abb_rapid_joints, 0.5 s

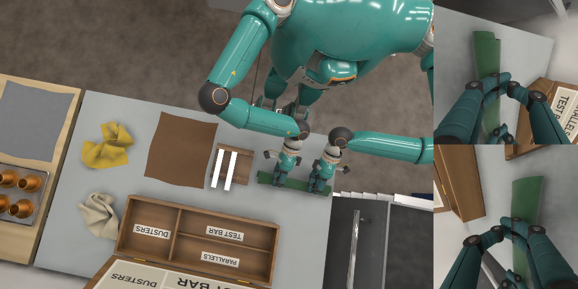R joints 94 44 -96 116 30 -78 -70, 525 -71 892, 73 0 -68, -68 1 -73, 0, tips 0 0 142, 12 -1 144, -12 -1 144. L joints 90 43 -92 116 -151 80 106, 523 64 891, 73 0 -68, 68 -1 73, 0, tips 0 -2 142, 12 1 144, -12 1 144. Torso joints 470. Base. Camera 577 -295 1804, -16 -3 -99, -20 98 0
T_ROB_R: MoveAbsJ [93.7,44.1,-96.3,116.4,30.3,-77.5,-70.3], vmax, fine, tool0;
T_ROB_R: g_MoveTo 0.0;
T_ROB_R: Set_thumb [0.0,0.3,142.3];
T_ROB_R: Set_index [11.5,-1.5,144.2];
T_ROB_R: Set_middle [-11.5,-1.3,144.2];
T_ROB_L: MoveAbsJ [90.0,43.0,-91.8,116.0,-150.9,80.4,105.9], vmax, fine, tool0;
T_ROB_L: g_MoveTo 0.0;
T_ROB_L: Set_thumb [0.0,-1.9,142.2];
T_ROB_L: Set_index [11.5,0.9,144.2];
T_ROB_L: Set_middle [-11.5,0.5,143.7];
Set_torso [469.5];
Set_base [0.0,0.0,0.0];

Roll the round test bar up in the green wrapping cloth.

T_ROB_R: MoveAbsJ [91.1,42.0,-99.2,116.2,17.1,-82.1,-64.9], vmax, fine, tool0;
T_ROB_R: Set_thumb [0.0,19.7,129.8];
T_ROB_R: Set_index [11.5,-16.0,135.8];
T_ROB_R: Set_middle [-11.5,-15.5,136.0];
T_ROB_L: MoveAbsJ [87.4,41.3,-94.8,115.7,-164.1,83.5,110.3], vmax, fine, tool0;
T_ROB_L: Set_thumb [0.0,-20.9,129.9];
T_ROB_L: Set_index [11.5,14.6,136.4];
T_ROB_L: Set_middle [-11.5,13.2,136.6];
Set_torso [468.7];
